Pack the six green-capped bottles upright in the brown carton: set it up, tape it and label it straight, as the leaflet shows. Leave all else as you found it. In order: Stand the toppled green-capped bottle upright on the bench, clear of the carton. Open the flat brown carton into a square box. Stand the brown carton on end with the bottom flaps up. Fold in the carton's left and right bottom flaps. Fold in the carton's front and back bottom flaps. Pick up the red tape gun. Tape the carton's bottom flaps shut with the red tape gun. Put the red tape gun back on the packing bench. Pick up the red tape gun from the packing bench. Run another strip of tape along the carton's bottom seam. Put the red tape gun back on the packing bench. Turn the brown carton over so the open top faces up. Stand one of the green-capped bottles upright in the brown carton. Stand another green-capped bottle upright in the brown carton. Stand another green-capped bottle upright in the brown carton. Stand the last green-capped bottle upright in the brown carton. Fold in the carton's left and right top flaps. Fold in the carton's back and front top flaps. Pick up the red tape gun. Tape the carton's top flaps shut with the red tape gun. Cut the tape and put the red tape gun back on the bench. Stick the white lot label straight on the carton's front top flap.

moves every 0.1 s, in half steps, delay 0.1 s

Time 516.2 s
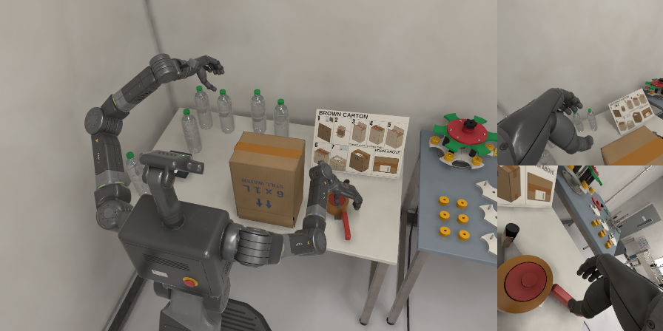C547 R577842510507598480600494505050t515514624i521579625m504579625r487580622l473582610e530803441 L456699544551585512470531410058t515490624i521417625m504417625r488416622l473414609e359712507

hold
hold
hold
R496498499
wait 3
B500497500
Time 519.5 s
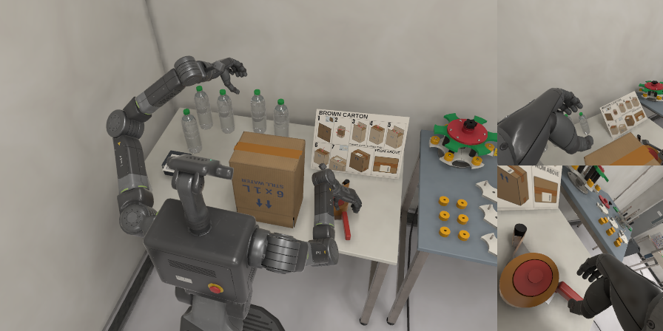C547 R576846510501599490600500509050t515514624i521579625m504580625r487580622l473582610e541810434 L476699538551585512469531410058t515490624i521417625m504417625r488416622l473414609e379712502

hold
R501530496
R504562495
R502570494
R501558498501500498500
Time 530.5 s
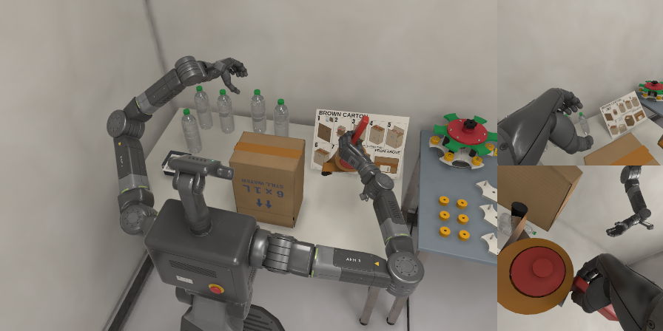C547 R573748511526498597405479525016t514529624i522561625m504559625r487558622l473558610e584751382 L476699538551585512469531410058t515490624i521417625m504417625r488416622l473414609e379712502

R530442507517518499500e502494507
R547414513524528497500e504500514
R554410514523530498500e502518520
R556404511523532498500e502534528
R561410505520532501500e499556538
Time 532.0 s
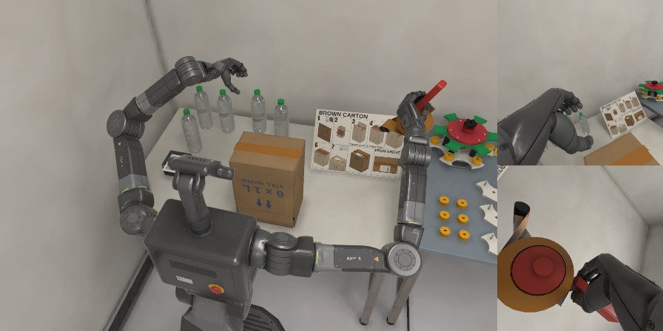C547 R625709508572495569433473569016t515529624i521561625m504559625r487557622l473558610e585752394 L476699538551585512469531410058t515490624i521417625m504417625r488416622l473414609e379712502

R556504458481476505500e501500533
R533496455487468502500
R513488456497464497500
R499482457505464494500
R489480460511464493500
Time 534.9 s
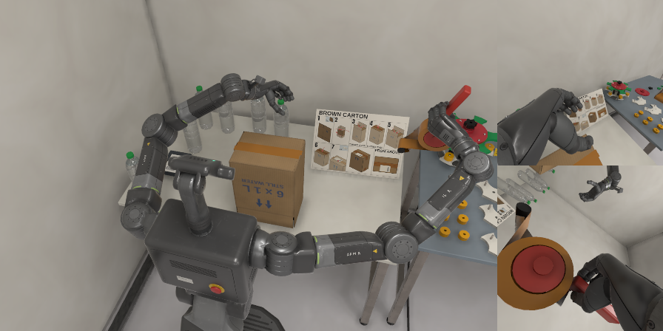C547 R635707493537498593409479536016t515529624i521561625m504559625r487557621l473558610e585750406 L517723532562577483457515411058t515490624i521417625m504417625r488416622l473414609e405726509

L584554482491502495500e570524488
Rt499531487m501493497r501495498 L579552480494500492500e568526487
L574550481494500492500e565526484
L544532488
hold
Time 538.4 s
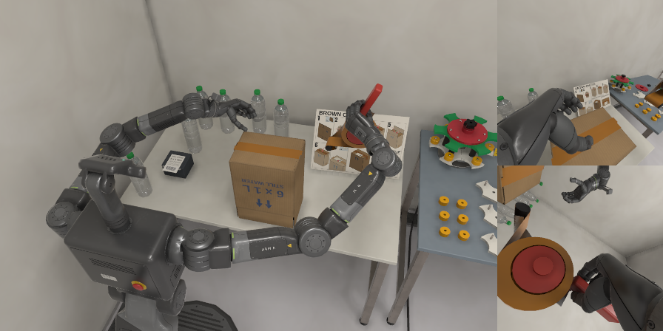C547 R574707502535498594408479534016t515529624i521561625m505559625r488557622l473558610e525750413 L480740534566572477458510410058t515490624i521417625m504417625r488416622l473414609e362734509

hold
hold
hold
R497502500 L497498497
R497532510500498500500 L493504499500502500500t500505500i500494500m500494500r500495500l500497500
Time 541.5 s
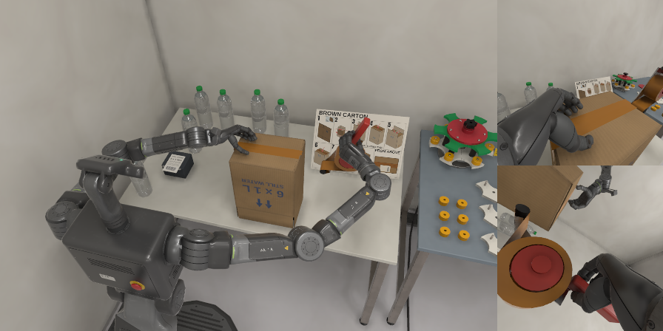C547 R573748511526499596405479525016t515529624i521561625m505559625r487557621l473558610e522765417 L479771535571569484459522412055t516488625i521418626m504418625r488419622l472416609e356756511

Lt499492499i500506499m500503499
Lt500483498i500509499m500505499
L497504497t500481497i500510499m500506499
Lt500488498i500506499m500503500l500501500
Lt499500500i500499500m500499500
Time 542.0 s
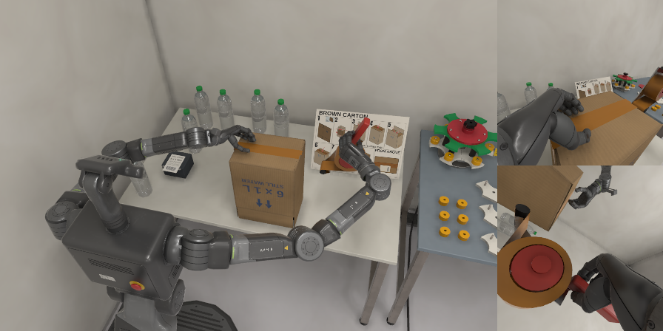C547 R573748511526499596405479525016t515529624i521561625m505559625r487557621l473558610e522765417 L479771535571569484459523412033t516474623i521427625m504424624r488419622l473417609e356756511

L498504496t499511502i500493501m500496501r499500500l499500500
L498504496496502502500t499517502i500490501m500494501l499499500
Lt499510502i500497501m500500501r499505500l499502500
L497504497496502502500t500510500i500495500m500496500r499500500l499499500
L495506496496502502500t500508500i500496500m500496500r499499500l500497500
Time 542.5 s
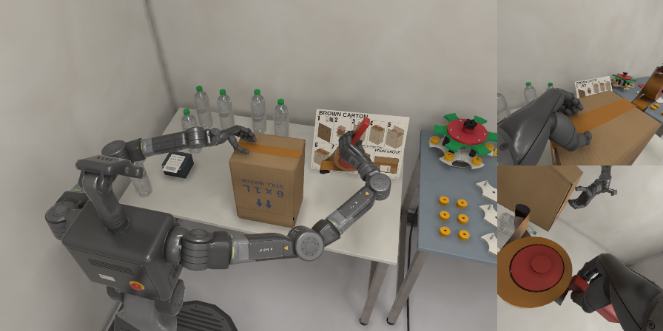C547 R573748511526498596405479525016t515529624i521561625m505559625r487557621l473558610e522765417 L479771534571569484458522412047t515483624i521421625m504421625r488418622l473417609e356756511

L493510499496502502500t500508500r499497500
L489512501496504502500t499507500
L485516506496502505500r498498500
L484518507496502505500t497505500
Lt496505500l499501500
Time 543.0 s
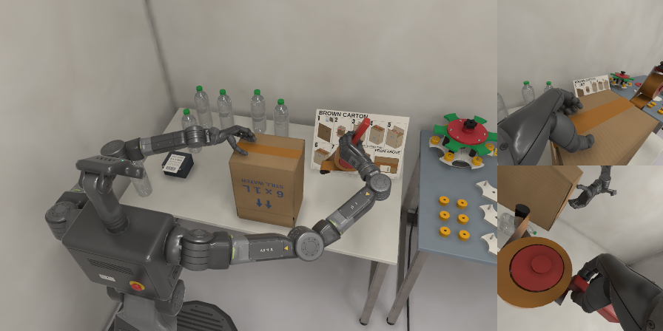C547 R573748511526498596405479525016t515529624i521561625m505559625r487557621l473558610e522765417 L478771534570569481456520413057t518489624i521417625m504417625r489416621l473413609e355755512

Lt495506500
Lt494506499r496500501
hold
R497498500500500503500 Lt493506499l498502501
R494510500504502517500 Lr495500501
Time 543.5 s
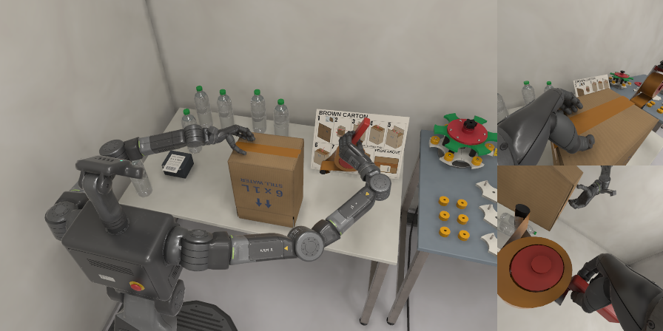C547 R573748511526498596406479525016t515529624i521561625m505559625r487557621l473558610e522765417 L477771535570569480455520413057t518490624i521417625m504417625r489416621l473413609e354755512

R494524500505502531500 Lt493505500
R494534500507502538500 Lt492505500
R494534500507504538500 Lr495501501
R493544502507504538500
R493548502509502536500
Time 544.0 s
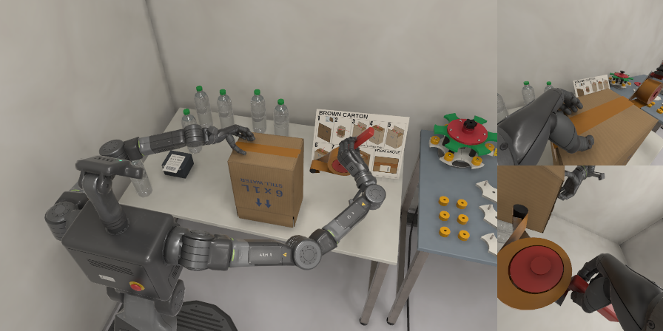C547 R572757511529501596416452526016t515529624i521561625m505559625r487557622l473558610e520773414 L477771534570569480455521413058t516490624i521417625m504417625r488416622l472414610e354755512

R493554502512500536500 L495522503t492505499
R494552500512500536500 Ll500501500
R496536502510500537500
R497518500510500537500
R500506500512500539500i500487495r501495498l500498499 Lr496501500l500500499
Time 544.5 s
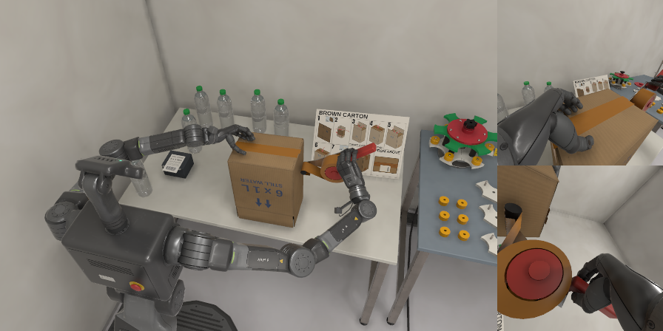C547 R572769511529502596437425520016t513528624i521559625m505559625r487558622l473558610e515784414 L477771535570569480455521413058t516490624i521417625m504417625r487416622l472415610e354755512

R500506500512500539500 Lt492505500
R499506502512500539500 Ll500499500
R497506500510500537500
R497506500511500540500t506533487i499491497
R497502500510500537500t508534487i499494498m499495498 Lt491505499
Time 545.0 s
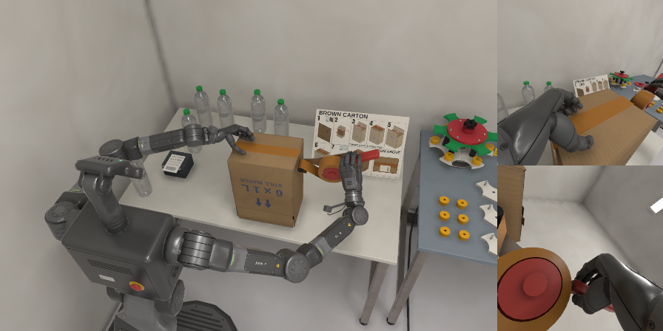C547 R572772511528503596467407512017t510525624i522556624m505558625r487559622l472559610e511791413 L477771535570569480455520413058t515490625i521417625m504417625r487416621l472414609e354755512

R496490502506498524500t510535487 Lr497501501
R496476502t511536487i499496499
R495466503t512536487m500496499 Lr498501501
R495466503502500501500i500496498 Lt492504499
R495466503t513536487i500495498l500496499
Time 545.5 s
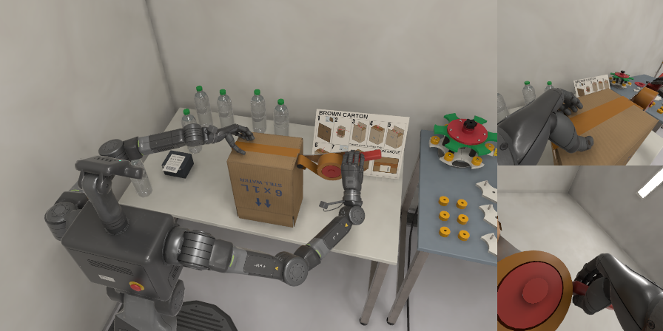C547 R573768511527503596480403509017t509525624i521555624m504558625r487560622l472560610e510794412 L477771535569569480455520413058t515490625i521417625m504417625r487416622l472414609e354755512

R495466503e502498501
R495464503t513536486i500496498
R495466503t512536486i499494498m501495498 Lt492504499
R497476500t508534486i499489496m501494497l499499500 Lr498501500
R497490500500500503500i499487495 Lr498502500
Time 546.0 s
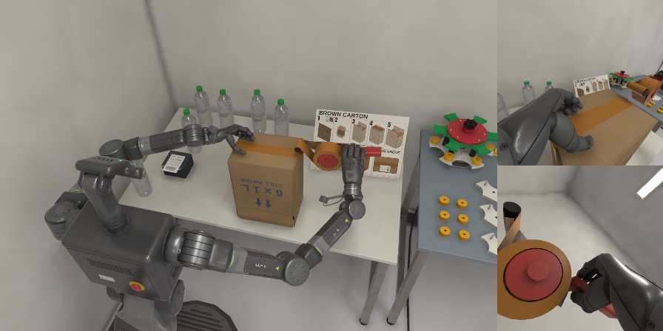C547 R572761511527503596480402508017t515528624i521560625m504559626r487558622l472557609e511792411 L477771535570569480455520413058t515490624i521417625m504417625r487415622l472414609e354755512

Rm500493496
hold
hold
Lt491504499
R497496503
R499496504
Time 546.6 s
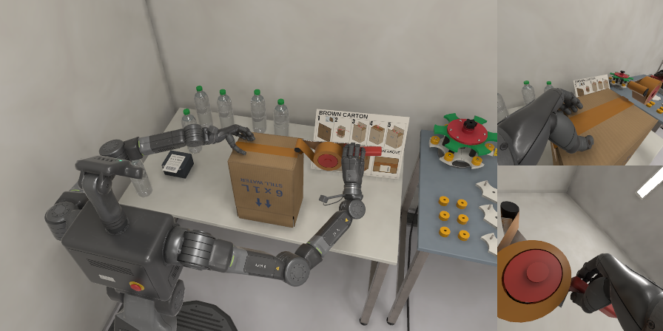C547 R572760511527503596480402508016t515528624i522559625m504559625r487558622l472557609e511792411 L477771535570569480455520413058t516490624i521417625m504417625r488415621l472414609e354755512

Lr497503501l501500500
Rt507533487i499489496m500493498l501499500
hold
Lr497503500
R500492500498500493500 Ll499500500
R503482500494500479500 Lr497504500
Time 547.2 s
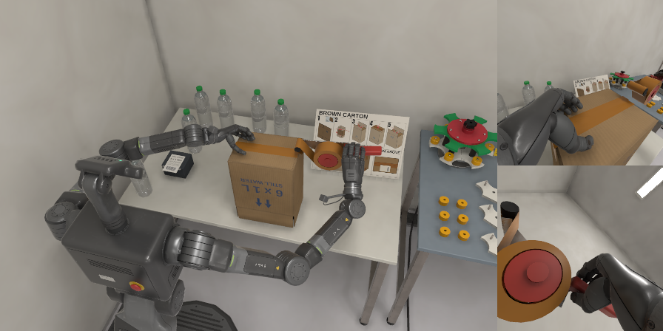C547 R572760512527503596480402508016t515528624i522559625m504559625r487558622l473557609e511792412 L477771535570569480455520413058t515490624i521417625m504417625r488415622l473414609e354755512

R507474498490500468500 Lt490504499
R507472498488500464500
R505472497490500463500
R504472498488500464500
R506472500488500464500
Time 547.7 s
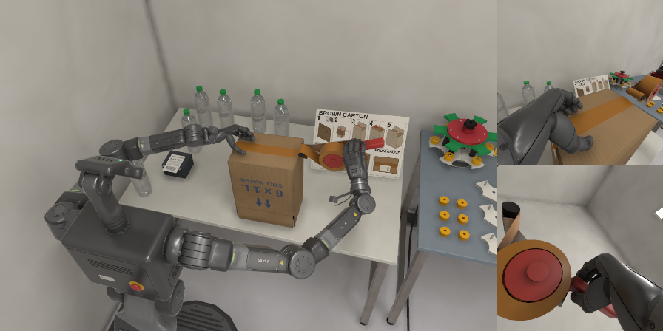C547 R574755511528502596454413515016t515528624i522559625m504559625r487558622l473557609e516783413 L477771535570569480455520413058t515490624i521417625m504417625r488416622l472414609e354755512

R507472498488500464500
R504476498491500464500
R498482499490500465500
R486500504488500464500 Lr497504500
R468526510488502464500i498487495m501493496 Lt490503499
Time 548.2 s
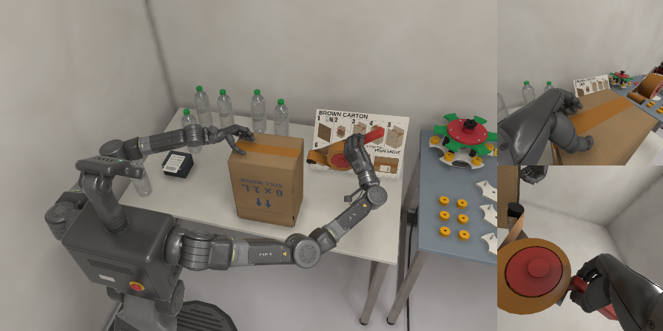C547 R576750511528502596428435523016t517528624i522560625m504559625r487558621l473557609e520772416 L477771535570569480455520413058t515490624i521417625m504417625r488416622l472414609e354755512

R454544514492500472500 Lr497505500
R449546514
R456536512502500504500
R471520507506500515500t503531487i499485495r500497499
R485506503508500522500
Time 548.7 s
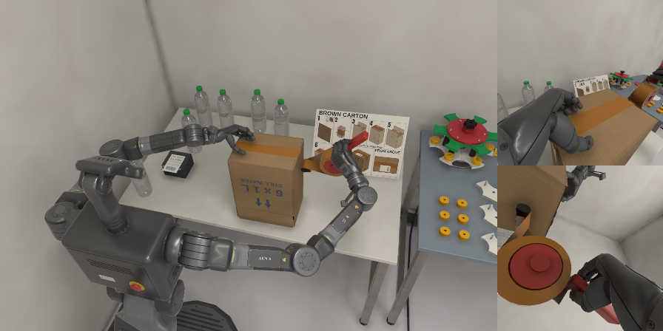C547 R566760513529502596417450526016t518529624i521561625m504559625r488556621l473557609e519779410 L477771535570569480455520413058t515490624i521417625m504417625r487416621l472414609e354755512

R490500502507498526500 Lr498505501
R493496502508498528500 Lt490502499
R493496502508500528500
R492498504507500529500t505533487i499489496m500493497
R492496504508500531500
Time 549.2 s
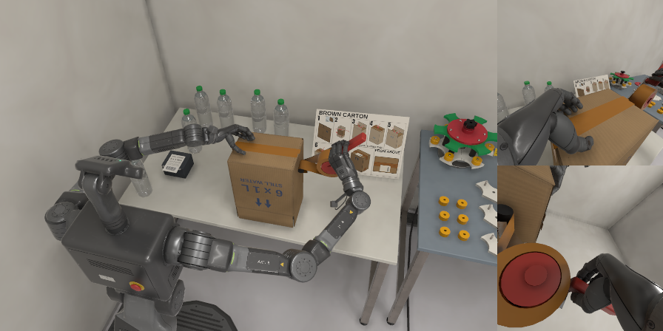C547 R565761514529502596430432522017t514527624i521558625m504559625r487559622l472559610e516784409 L477771535570569480455520413058t515491624i521417625m504417625r487416622l472414609e354755512

R493496502508500525500t508535486i500493497m500494498l501496499
Rt510535486i500495498m500495498
Rt512536486l501494498 Lt490501499r498504500
R493496502500498503500i499497499
Rl500494498
Rt513537486l500495499
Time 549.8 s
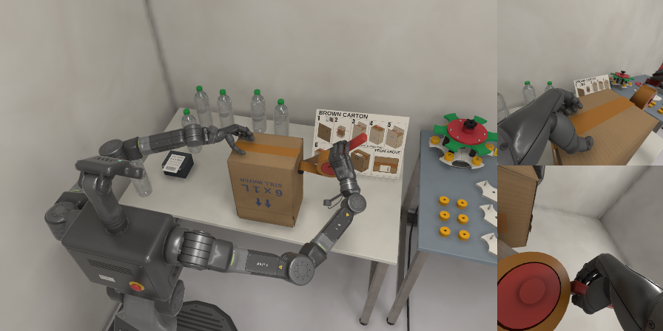C547 R564761514529502596440422520017t511525625i521555624m504558625r487560622l473561610e515787408 L477771535570569480455520413059t515491624i521417625m504417625r487416622l472414609e354755512

R495498503 Lt490500500
Rt514537485
hold
R493492502
R493484502t514537485m500496499r501493497l499494499 Lt491500499
R495476503
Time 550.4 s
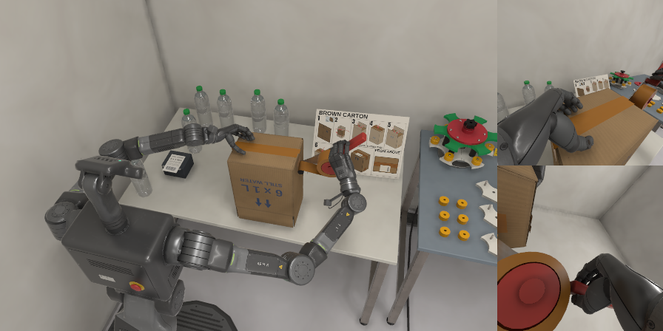C547 R564760514529503596440422520017t511525625i521556624m504558625r487560622l473561610e515787408 L477771535569569479455520413058t515490625i521417625m504417625r487416622l472414609e354755512

R495472503t515537485
R493472502r500494498
R493472502i500497499m500496498l499495499
R495472503 Lt492500499
R495472503t515537484
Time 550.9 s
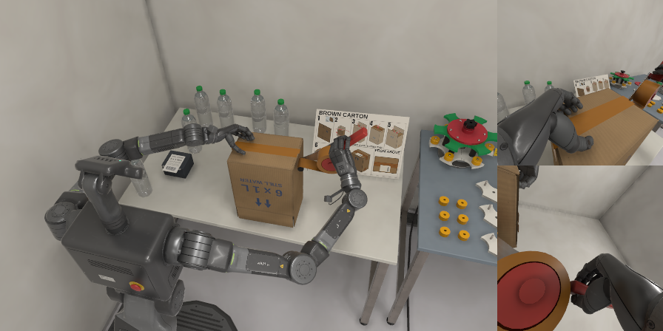C547 R564754514528503596440423520017t512525625i521556624m504559625r487560622l472561610e516784408 L477771535569569480455520413058t515490625i521417625m504417625r487416622l472414609e354755512

R495472503
R496472502
R496478502t515537485
R493486502
Rt515537485 Lt493499499
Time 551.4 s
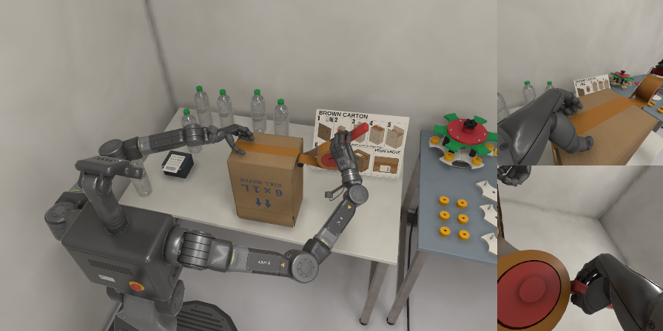C547 R564749514528503596440423520017t513525624i521556624m504559625r487560622l472561610e518782407 L476771535569569480455520413058t515490624i521417625m504417625r487416622l472414609e354755512

Ri500497499 Lr499504500
hold
R496492502500500500500t516537484l498495499 Lt493499500
R495482503498500490500m500496499
R495476503495500481500 Lt493498500
R495478503492500475500l498497499 Lr498505500
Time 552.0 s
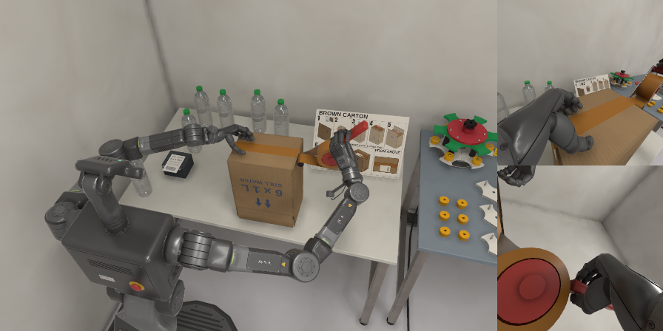C547 R564747514529502596435427521017t515526624i521557624m504559625r487560622l472560610e518780407 L477771535569569480455520413058t515490624i521417625m504417625r488416621l472414609e354755512

R492480504490500468500i499495498m500495498
R489480504489500467500t510536485i499493498
R479474506489500467500t508534486i499491497m500494497l499498499
R464466509490500465500t506532486i499489496m500493497r501494498
R453460513490500465500t505531487i499487496m500492497l501498499
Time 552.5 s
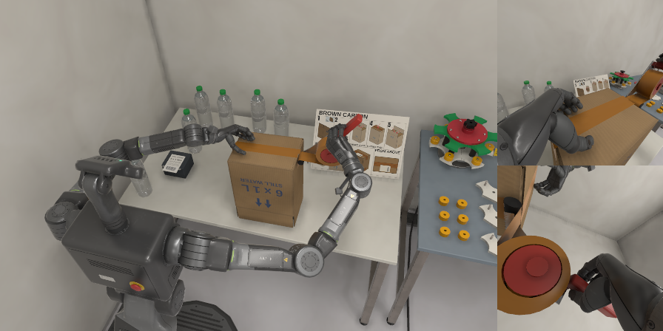C547 R561742515529502596416453527016t521530624i521561626m504560626r487559622l471557609e521772407 L477771535569569480455520413058t516490624i521417625m504417625r488416621l472414609e354755512

R449458514490500465500
R450458516490500465500
R450458516490500465500t503531487i500487495l501498500
R450458516491500467500 Lr497506500
R449460514491500467500t501531487
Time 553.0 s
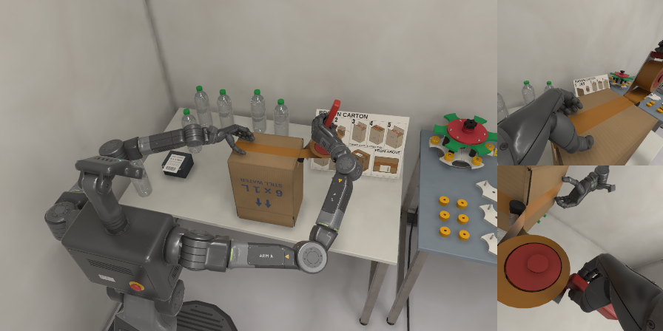C547 R548732518530501595405486530016t521530624i522561626m503560626r487558621l473556609e524763404 L477771535569569480455520413058t516490624i521417625m504417625r488415621l472414609e354755512

R447468516490500465500
R445484516490500465500 Lt493499500r497507500
R443494518490500465500t499529488i498485495l501500500
R443500518490500465500
R440502518488498464500t497529488
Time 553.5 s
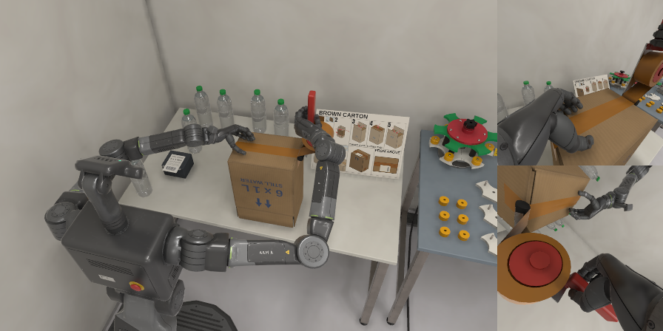C547 R535727522530499595407521530015t522531624i521562626m503560626r487557621l473556609e525757405 L477771534569569479454520413057t516489625i521417625m504417625r488415621l472414609e354755512

R440502518488498464500
R440502518490500465500t497529488m501492496 Lt493500500
R440502518490500465500
R440502518490500465500t496529488i500484494m501491496
R442502516488500464500 Lt493500499r498508500
